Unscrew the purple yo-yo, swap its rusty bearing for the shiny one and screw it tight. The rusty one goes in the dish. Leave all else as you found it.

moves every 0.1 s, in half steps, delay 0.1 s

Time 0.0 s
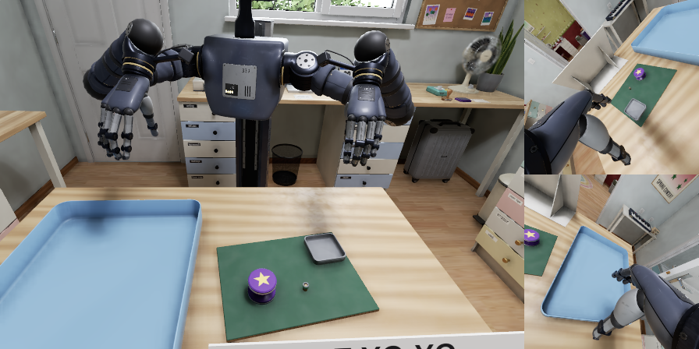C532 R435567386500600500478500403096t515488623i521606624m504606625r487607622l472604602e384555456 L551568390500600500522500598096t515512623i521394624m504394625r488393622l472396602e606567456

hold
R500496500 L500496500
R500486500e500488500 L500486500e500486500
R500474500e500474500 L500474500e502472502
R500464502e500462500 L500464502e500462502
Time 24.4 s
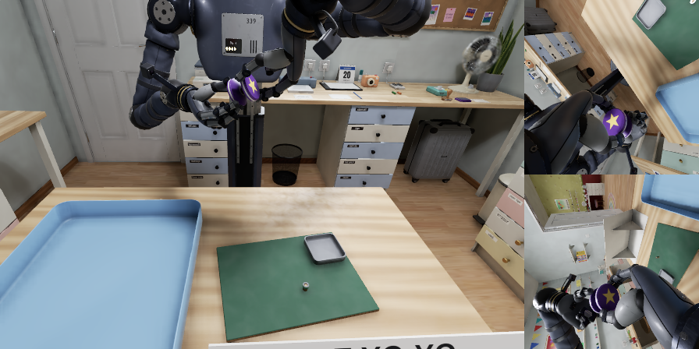C532 R486540388583451474507556418049t515518624i523582628m508580626r490543556l478542551e401586477 L495534384418550526444436447049t517482624i523417628m507419626r490457556l478458551e574502416

R495502502505498498500t502532491m498473490 L501500503497502503500t500502500i500498501m501498500
R497500503506496496500 L499500502497502503500t500502500m501497500
R499498504509494495500 L495502502494504504500t500503500i500496501m501496500
R499496502516490493500 L495502502488508504500t499510500i500491499m499495500r500502503l501502502
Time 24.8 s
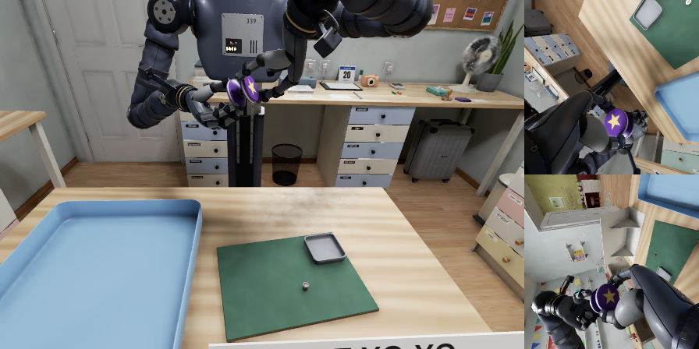C532 R486541388583451474510559420048t515518624i523582628m508580626r490543556l478542551e399586477 L495534385417550525445433450054t518485624i523415629m508416626r490457556l478458551e575502416

R499496502530480489500 L497502501475516507500t498509500i501490498m499497499r500501503l501503503
R499498502547472484500 L499500502465522512500t498506500i501490497r500502507l500502505
R500498500564462480500 L499500502453528516500
R500498500579452476500e454450438 L500500500441536519500t499500500i501498498m499500500r500500504l500500502
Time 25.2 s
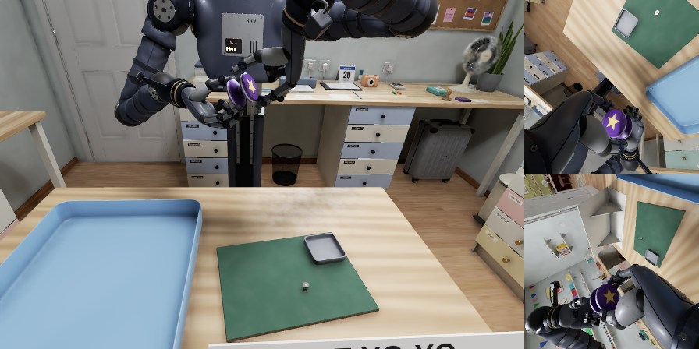C532 R486540389583450474529577444048t515518624i523582628m508580626r490543556l478542551e393581471 L494535385417550526445421474069t516494625i523407628m507413625r490459561l478461555e578502418

R498498499584448473500 L500500500436538520500i500502498r500500502l501500502
R498496499587448472500 L500498500435538521500i500503498r500500502
R498494499587446472500t503532491i499496500m498473490 L502498501435540521500i500505499e549516533
R501496498587446470500 L502500501434540521500i500505500l500500502
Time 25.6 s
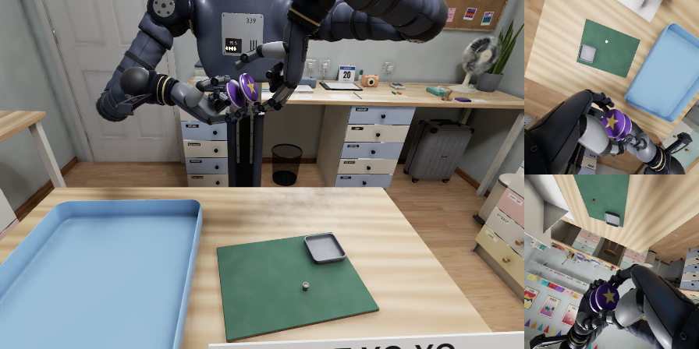C532 R485540388583451473554583516048t515518624i523582628m508580626r490543556l478542551e387573458 L494535385417549526459414530068t515494624i523408626m506413625r490459565l479461558e588505423

R501498498587446470500 L502500501434538521500r500501501
R501498498587446470500e550504462 L502500501435538521500i500502500
R501498498587446470500 L500500500435538521500
R503500499587446472500 L499500502435540521500
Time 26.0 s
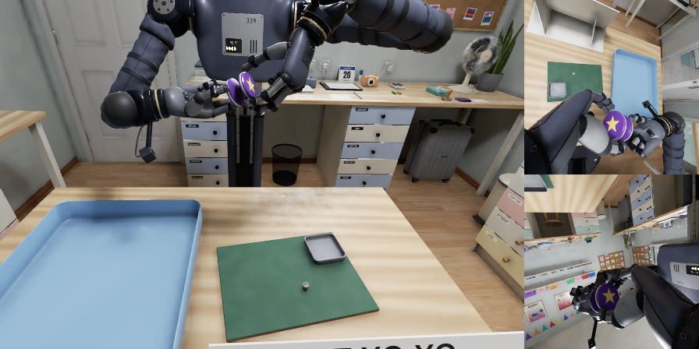C532 R485539388583451474547537580048t517517624i522582628m507579625r490543556l478542551e395572449 L494535385417550526488439578066t515494624i523413626m506413625r490460566l479461559e598511431

R503500499588448473500 L499500502434540521500e532536539
R503502499589448471500t499532490 L500500500433538523500
R501502498585450471500 L501500503437538522500
R503502499581452474500 L502500501440536521500e504562523
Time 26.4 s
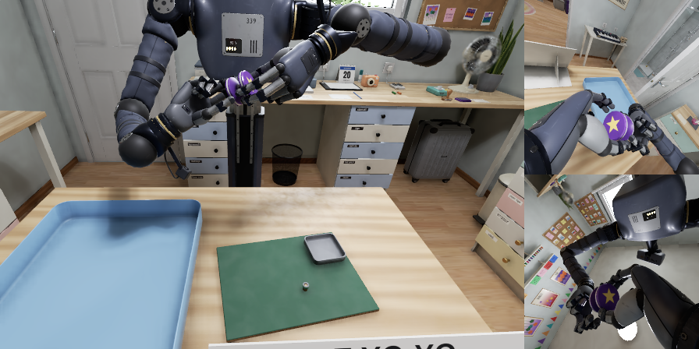C532 R485539388583451474510468594048t517518624i522582628m507579625r490543556l478542551e406574445 L494535385417550526522485596065t515494625i523413626m506413625r490460566l479461559e605520440

R503504499579452474500 L501500498441536519500e488594519
R502504501580454474500 L498502499441536519500e462622513
R502502501581452474500 L497502501438536520500e441634513
R500500500584450473500 L499502502435538521500
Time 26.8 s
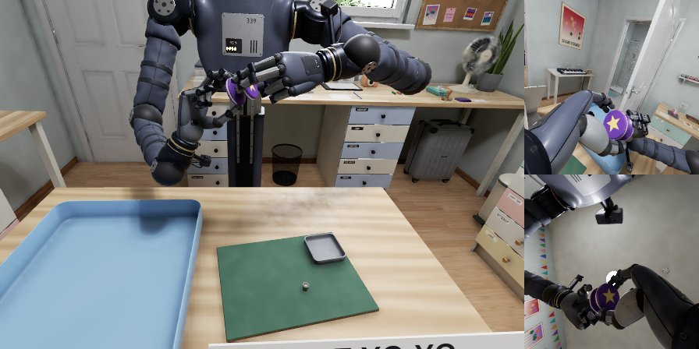C532 R486540387583451474470421554048t517518624i522582628m507580625r490543556l478542551e414579450 L494535385418550526546533583065t515494625i523413626m506413625r490460566l479461559e603539444

R499502502587450472500t498532491i500495500 L499502502435540521500
R501502503589450471500 L500500500434542521500
R501502503589448471500 L498500499433542523500
R501500503587448472500 L497500501433540523500
